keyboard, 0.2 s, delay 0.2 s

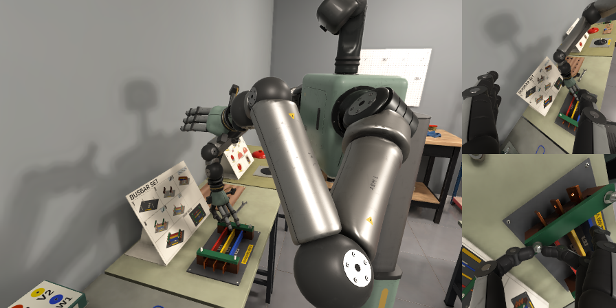R -37 646 1032, 13 98 -13, 66 -19 -73, 9, tips 0 -16 129, 23 86 141, 0 11 129, -23 88 140. L -53 167 733, -39 37 84, 88 42 22, 126, tips 0 76 145, 23 -74 147, 0 -74 147, -23 -74 147. Base. Camera 1548, 0 31 95, 100 -1 0

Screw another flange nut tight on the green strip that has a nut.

R> i3 e23 j1 x9
